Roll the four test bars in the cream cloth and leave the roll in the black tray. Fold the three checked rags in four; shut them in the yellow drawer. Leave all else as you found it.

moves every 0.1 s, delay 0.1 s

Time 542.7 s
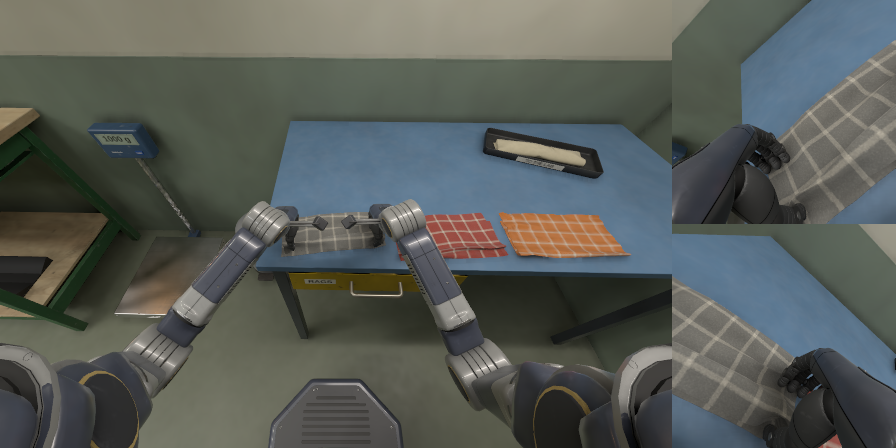C552 R528647356500600502497498600049t515513624i521576625m504577625r487577621l473579609e564629267 L470646354500600502503502400053t515491624i521423625m504424625r487423622l473421610e421623271 E500552

R500500503499500500500i500504500m500508500l500504500 L500501503
R500500503t500495500i500505500m500508500r500505500l500505500 L500501503499500500500t500505500i500494500m500494500r500495500l500495500e497496505
R501500503t500495500i500505500m500507500r500504500l500503500 L500501503t500503500e497496505
R501500502i500506500m500507501r500505500l500505500 L500501503t500503500i500495500m500493500r500495500l501498500e499498504
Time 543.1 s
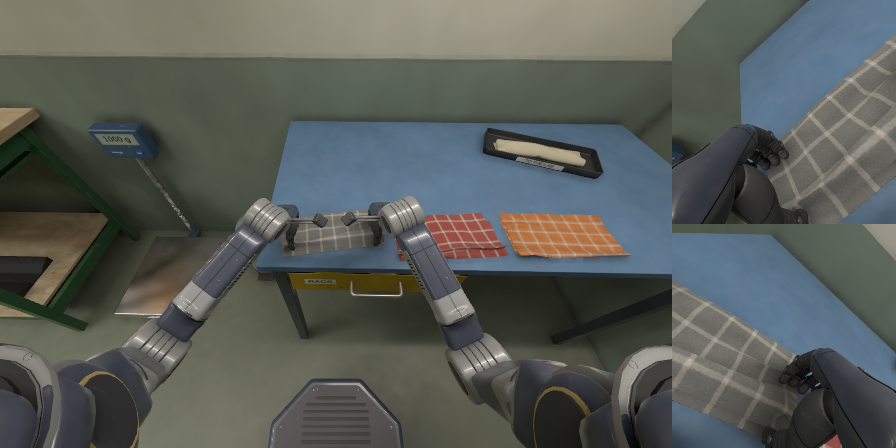C552 R528647358500600501497499600060t515509624i521582625m504586625r487583622l473585609e565628269 L470647356500600501503501400063t515496624i521417625m504419625r487417622l472414610e421622273 E500552

R500499502i500506500r500504500l500502500 L500501502i500495500m500493500l500498500e499499503
R500500503t500498501i499507500m500506501r500505500l500502500 L500501503t500504500i500493500m500490500r500495500l500496499
R500500503i500503500l500502499 L500501503i500494500m500492500
R500500503t500499500i500501500m500503500l500503499 L500500503t500501501i500495500m500494501l500497499
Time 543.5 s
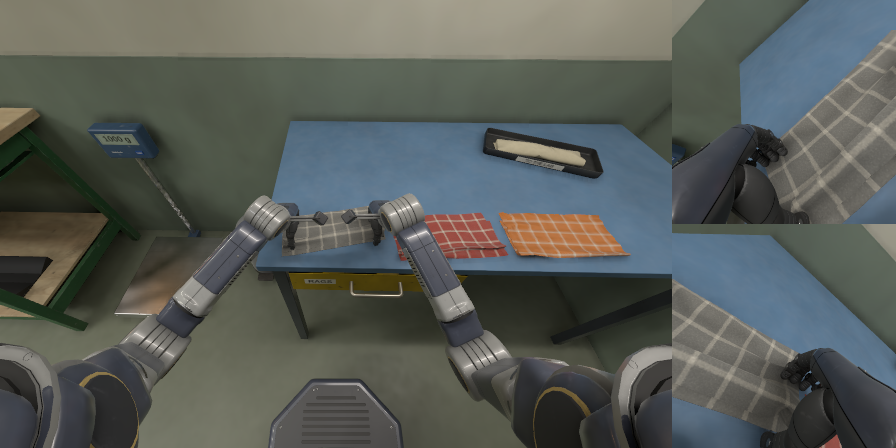C552 R528647360500600501497499600071t515505624i521590625m504593625r487588622l473589609e565628270 L470647357500600501503501400073t515499624i521411625m504411625r487411622l472411609e420621275 E500552

Rm500501500
Rm500499500l500500501 Lt500497501i500499500r500502500l500502501
Rm500499500l500499500 Lt500490500i500505500m500502500r500504500l500504501
Rm500498500l499500500 Lt500483500i500509501m500505500
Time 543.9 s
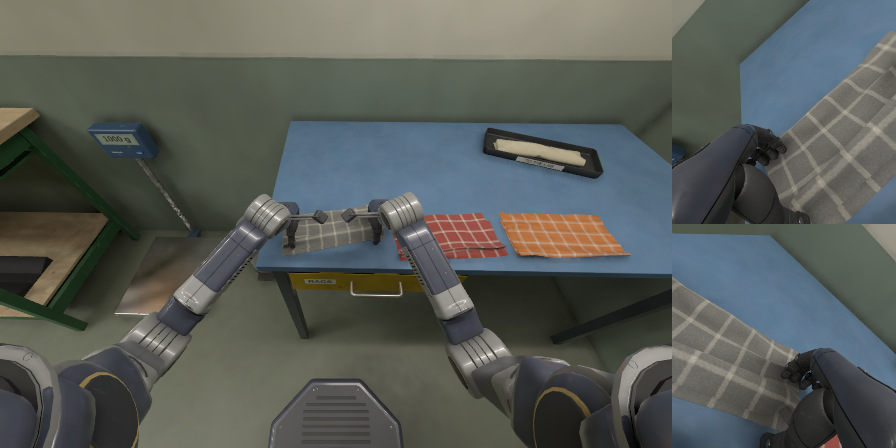C552 R528647360500600501497499600072t515505624i521590625m504593625r487590622l473591609e565627271 L470646358500600501503501400076t515499625i521408625m504408625r487411622l472410609e420620275 E500552

Rm500497500l499502499 Lt500481499i500510500m500506499
Rm500497500 Li500508500m500506500r500504500l500503500
R501500499m500497500 Lt500493499i500506499m500506499r500507500l500507500
Li500505500m500507500r500509500l500509500
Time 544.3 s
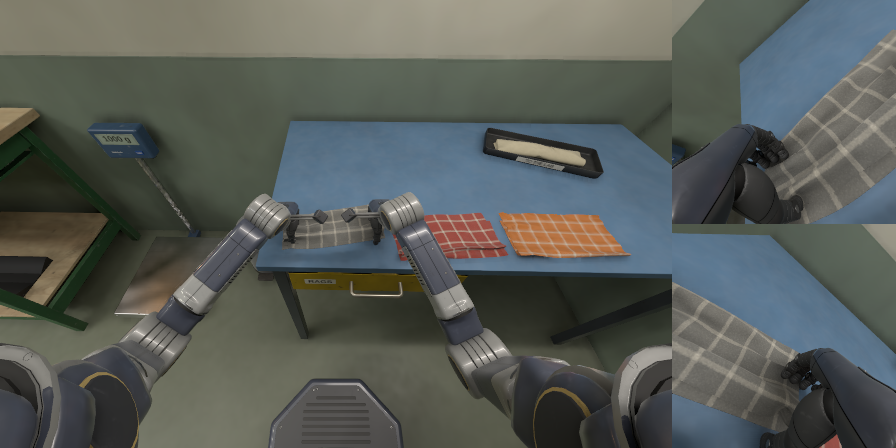C552 R528647360500600501497499600071t515505624i521590625m504591625r487590622l473588609e565627271 L470646358500600501503501400049t515481624i521419626m504415625r487416622l473415610e420620275 E500552

Rm500498500 Lt500500501i500504500m500506500r500508500l500507500
Lr500506500l500505500
Lt500501500i500502500m500503500r500504500l500504500
Li500502500r500504500l500503500
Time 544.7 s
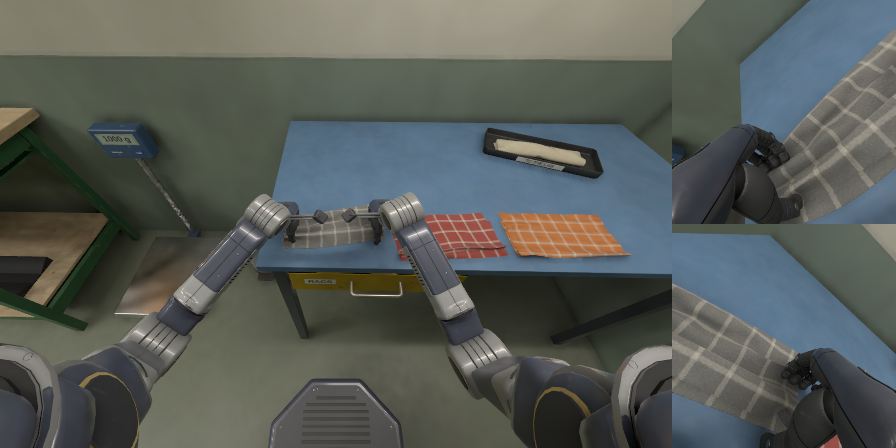C552 R528647360500600501497499600070t515505624i521590625m504590625r487590622l473588609e565627271 L470646358500600501503501400043t515480624i521423625m504421625r487426622l472424610e420620275 E500552

Rm500498501 Lt500501500m500502500l500503500
hold
R500498499t500501500i500499500m500498500r500499500l500502499 L500498499t500502501i499500500m500500501r500499500l500499500
R500494499499500500500 L500494499t500506500i500496500m500496500r500493500l500493501
R500489499t500504500i500499500r500494500l499498500 L501489499t500507500i500495500m500495500r500490500l500490500
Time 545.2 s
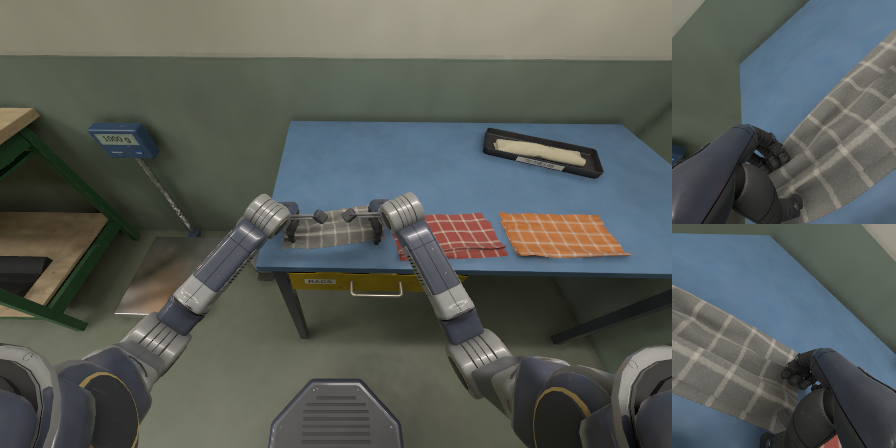C552 R528646360500600501497499600069t515505624i521589625m504588626r487589622l473588610e565627271 L470646358500600501503501400042t515481624i521424625m504423625r487429622l472427610e420620275 E500552

R500485499t500501500i500498500r500499500l499503499 L501486499499500500500t500506500i500495500m500495500r500491500l500491499
R500483499t500503500i500499500m500499500r500495500l499499499 L500483499i500497500
R501481498t500507500i500496500m500497500l499500499 L498481499m500499500
R502480496t500502500i500499500m500499500r500499500l499501499 L498479497
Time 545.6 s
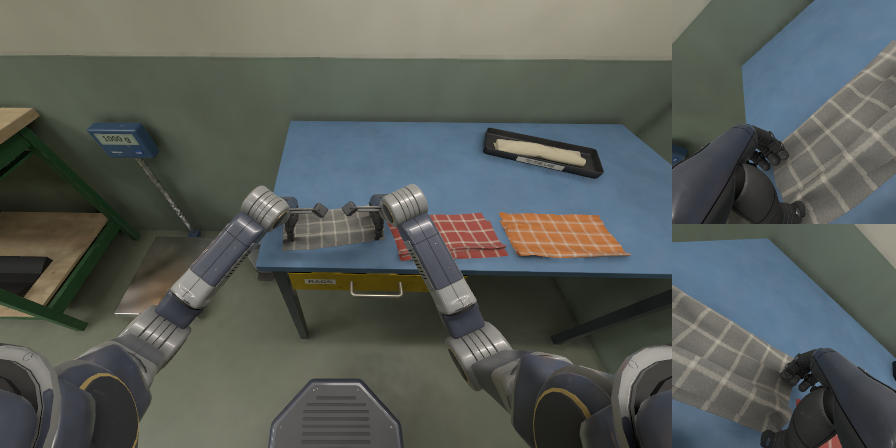C552 R528641360500600500497500600065t515507624i521588625m504587625r487586622l473585610e565626274 L470641358500600500503500400055t515488624i521419625m504418625r487418622l472416609e420618278 E500552

R504477495t500507500i500496500m500498500l499504498 L497477497
R505474493t500500501i500497500m500497500r500499500l499506498 L496474496
R505472492t500504500i500498500m500499500l499503498 L495472496e493488511
R505478494t500498500i500498500m500498500l499501499 L496478496e494489510
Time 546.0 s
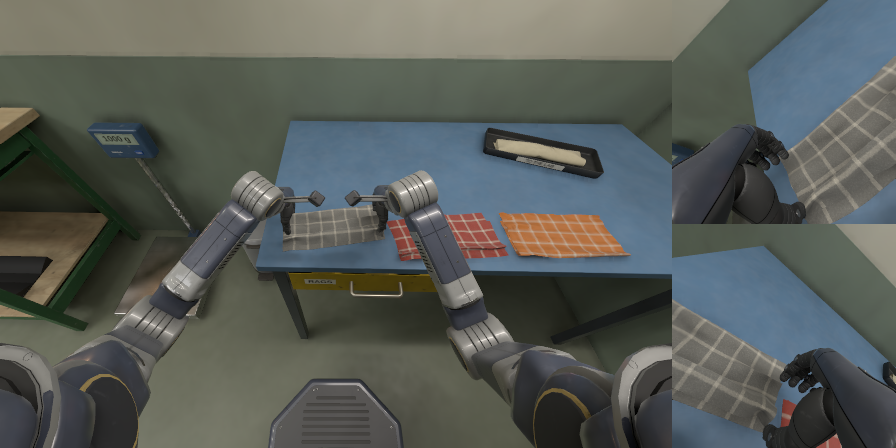C552 R530631358500600501497499600056t515513624i521584625m504585625r487584622l474583611e566624278 L468631357500600500503500400056t515489624i521418625m504418625r487418622l472415609e419616282 E500552

R503489497i500499500l499502499 L497489498
hold
hold
hold
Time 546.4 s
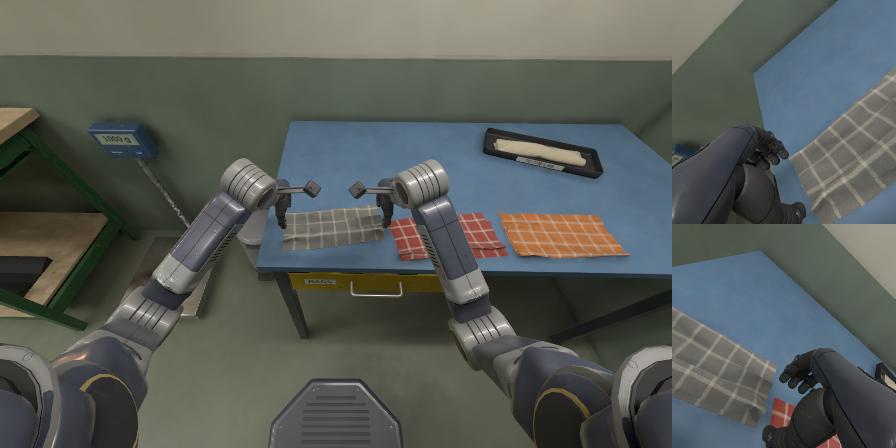C552 R531625357500600500497500600056t515512624i521583625m504583625r487583622l474581611e567622280 L467625356500600500503500400056t515489624i521418625m504418625r487418622l472415609e417613284 E500552

B497500500
B487500500
B473500499
B460501499
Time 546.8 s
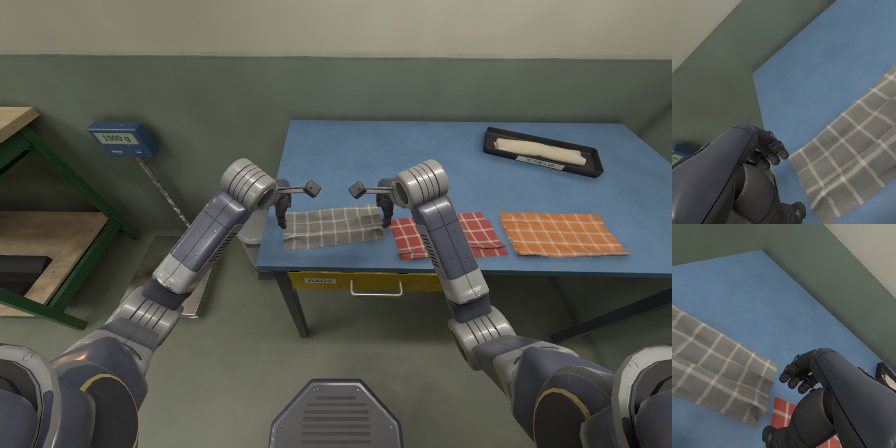C552 R531625356500600500497500600056t515512624i521583625m504583625r487583622l474581611e567622278 L467625355500600499503499400056t515489624i521418625m504418625r487418622l472415609e417613283 E500552

B450501499
B443501499
L500500499 B440501498
R500501501 B441501498
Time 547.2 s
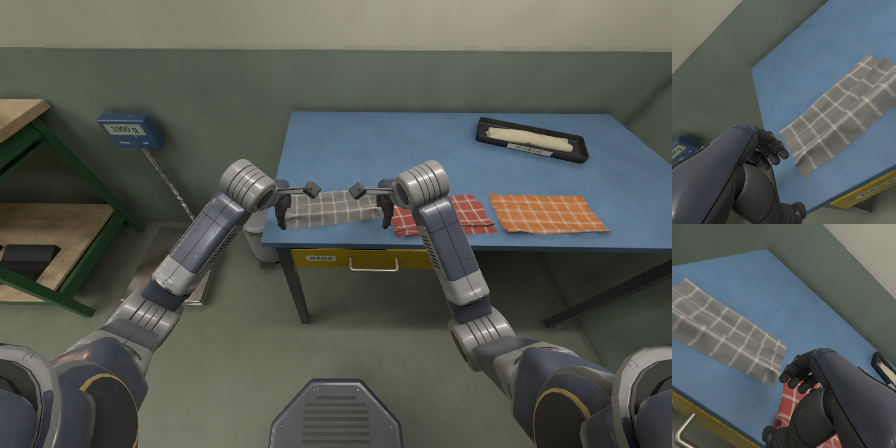C552 R531625356500600501497499600056t515512624i521583625m504583625r487583622l474581611e567622280 L467625355500600500503500400056t515489624i521418625m504418625r487418622l472415609e417613284 E500552

B445501499
B451500499
B461500499
B473500499
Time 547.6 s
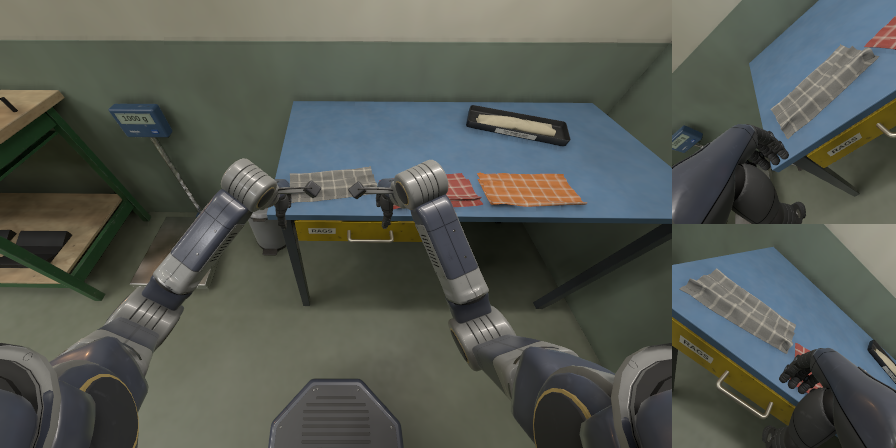C552 R531625357500600501497499600056t515512624i521583625m504583625r487583622l474581611e567622281 L467625357500600500503500400056t515489624i521418625m504418625r487418622l472415609e417613285 E500552

B486500500
hold
hold
hold
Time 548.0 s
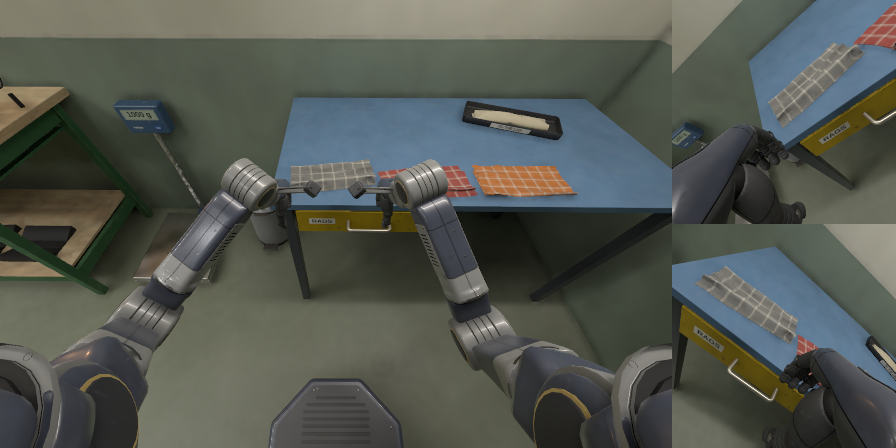C552 R531625357500600501497499600056t515512624i521583625m504583625r487583622l474581611e567622281 L467625357500600500503500400056t515489624i521418625m504418625r487418622l472415609e417613286 E500552

hold
hold
hold
hold
